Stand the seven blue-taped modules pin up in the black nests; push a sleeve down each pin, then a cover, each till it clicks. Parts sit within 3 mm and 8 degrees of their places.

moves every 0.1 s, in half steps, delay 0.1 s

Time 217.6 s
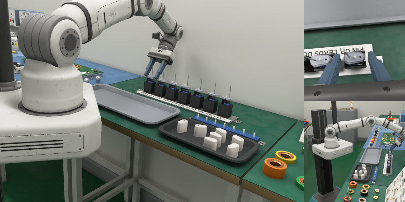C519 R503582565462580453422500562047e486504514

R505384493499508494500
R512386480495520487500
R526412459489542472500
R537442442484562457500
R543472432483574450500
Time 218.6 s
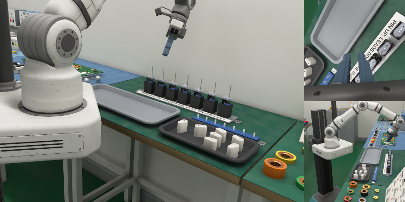C519 R517555543473590467504535594013e486465492

R546550430494586463500
R546552430495588464500
R545550428495590466500
R545550428498592467500
R546552430500592470500
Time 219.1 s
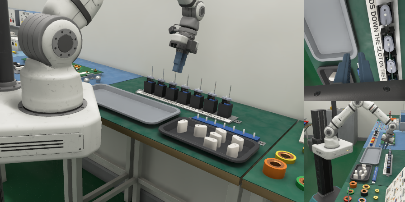C519 R529568525483596479577526558013e489457480

R546554430502592474500
R545552428503592476500
R545552428507592478500
R545552431507592480500
R542552434509588484500
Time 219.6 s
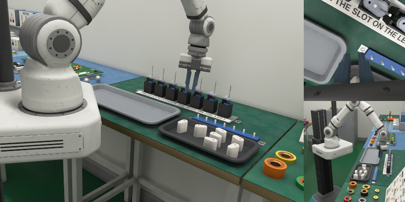C519 R541581507493599492598505483013e496455471

R531544452508566489500
R520532469505540493500
R509518486503518496500
hold
hold
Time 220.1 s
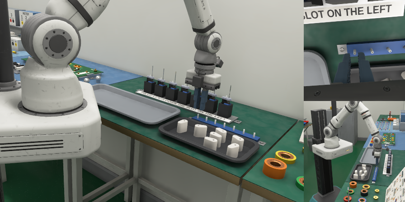C519 R548591496500600500578500438013e502457466

hold
hold
hold
R500508500
R499520498
R499528498
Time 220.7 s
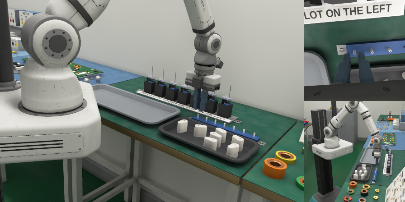C519 R548592496500600500578500438013e502457466

R499528498
R497522499
R500514500
R500508500
R500502500
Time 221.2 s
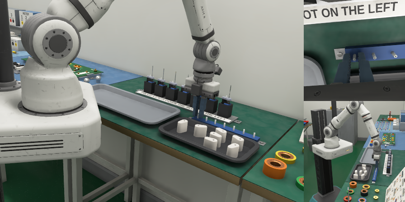C519 R548598496500600500578500438013e505461468

hold
R500498500500500500487
R500500500
hold
hold
hold
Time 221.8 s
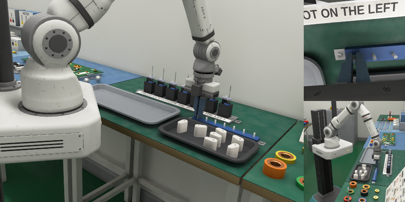C519 R548598496500600500578500438004e505461468

hold
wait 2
R500488500
R500472500
R498444501
R495422507
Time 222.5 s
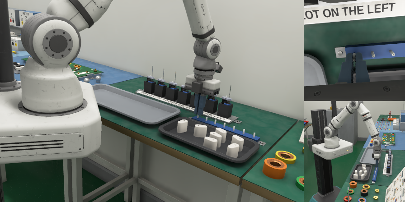C519 R548594496500600500578500438004e504460468

R480412531
R463416558
R450432581
R443446589
R439458594
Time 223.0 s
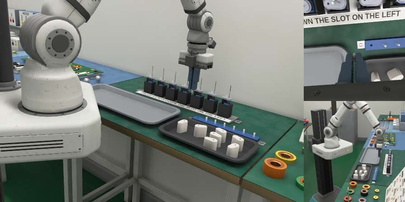C519 R540575509501600500578499438004e492450466

R439462598
R437466599
R437468599
R437470598
R437472599
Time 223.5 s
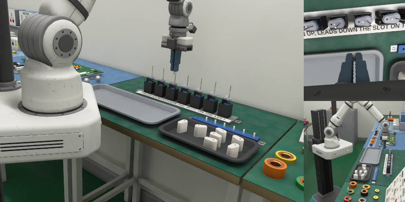C519 R524566533500600500578500438004e481448475

R437480599500500500500
R437490599
R441498593
R449502582
R466508555
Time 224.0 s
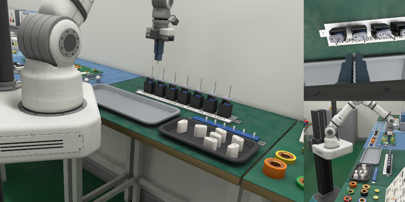C519 R508562558501600499578499438004e474453486

R482514530
R494510510
hold
hold
hold
hold
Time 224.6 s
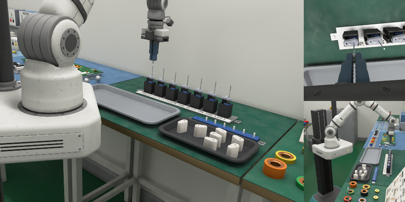C519 R505564564500600500578500438004e472457491

R501506502
R499512503
R499514503
R500510500
R499510498
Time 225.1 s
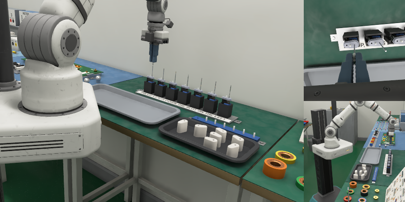C519 R505566564500600500578500438004e472458492

R500510500
R500508500
R500502500
hold
hold
hold
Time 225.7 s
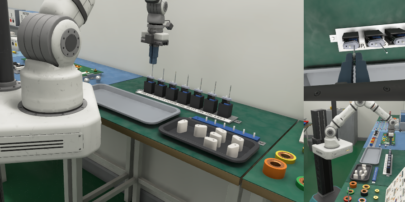C519 R505568564500600500578500438004e473458493

R500512500
R500524500
R500538500
R500544500
R499540498
R500530500
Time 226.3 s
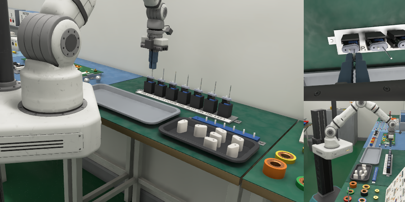C519 R505574564500600500578500438004e474461495

R500522500
R500518500
R500512500
hold
hold
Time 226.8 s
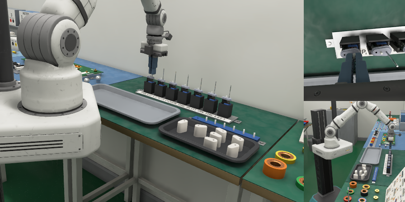C519 R505579564500600500578500438004e475464497

R500506500
R500502500500500500510
R500502500500500500509
hold
hold
hold
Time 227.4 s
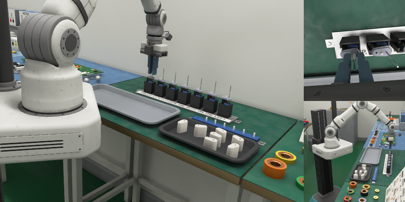C519 R505579564500600500578500438013e474464497

hold
R500498500
hold
R500498500
R500498500
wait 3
R500488500
R500472500
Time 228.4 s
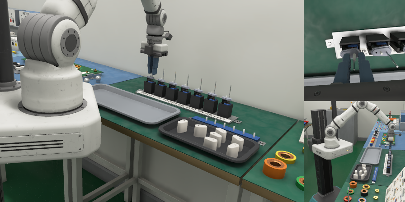C519 R505579564500600500578500438013e474463497

R499444498
R503424494
R521420468
R540432440
R558460414
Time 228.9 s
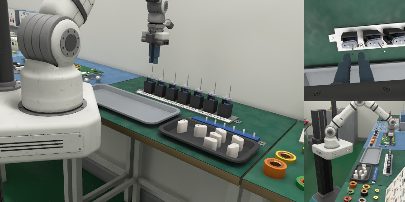C519 R506565562501600500579500438013e473456491

R564486404
R565514402
R564528404
R563540405
R562544408
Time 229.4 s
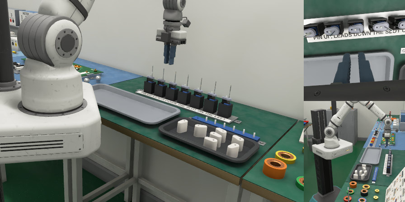C519 R520562541500600500578500438013e479449477

R562548408
R562550408
R562550408
R560550409
R561550411
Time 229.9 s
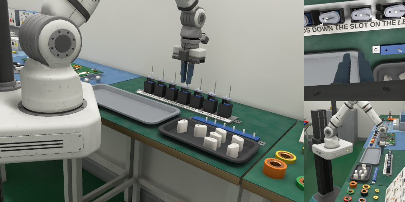C519 R538575515500600500578500438013e490451470

R559550412
R554548419
R546542430500500500500
R532532453
R518524474
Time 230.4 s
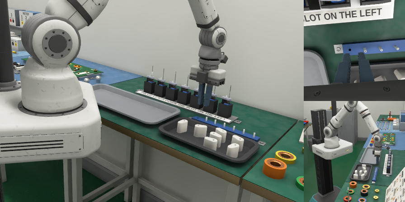C519 R552587494500600500578500438013e502456464

hold
R501504497
hold
hold
hold
R498510501
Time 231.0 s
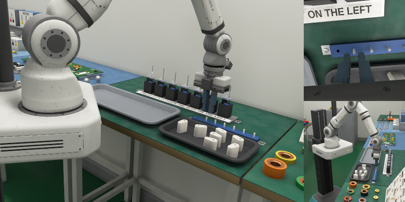C519 R554591491500600500578500438013e505458463

R498520501
R500528500
R500528500
R500522500
R500516500
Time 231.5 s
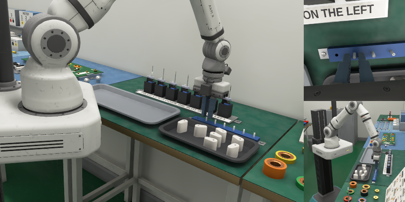C519 R554596491500600500578500438013e508461464

hold
hold
hold
R500500500500500500487
hold
R500502500
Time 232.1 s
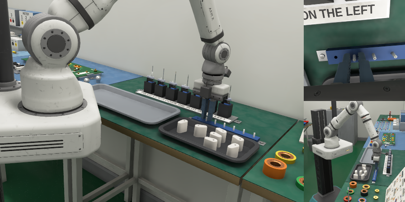C519 R554598491500600500578500438013e509462465

hold
hold
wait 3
R497486499
R496466502
R491438514
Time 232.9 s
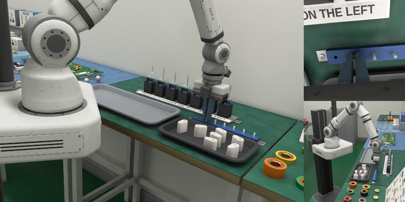C519 R554597491500600500578500438004e508462465

R483422532
R468420558
R455428576
R448440589
R445446593
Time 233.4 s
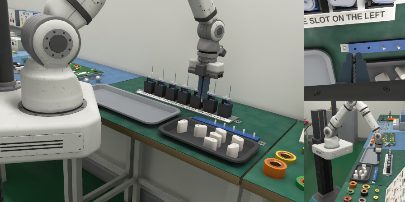C519 R548580501501600500578500438004e497452465

R445450595
R443452596
R443454596
R443456596
R444464598
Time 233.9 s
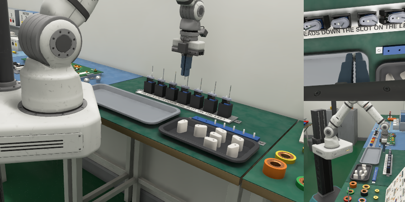C519 R534567525500600500578500438004e485449473

R443476601
R442490599500500500500
R447500592
R462508565
R479514536
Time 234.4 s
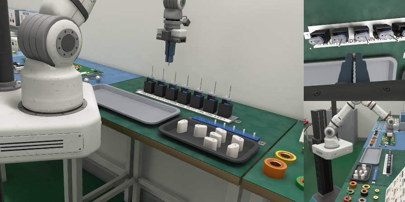C519 R520562550501600500578499438004e478453483

R491510514
hold
hold
hold
hold
R499508498
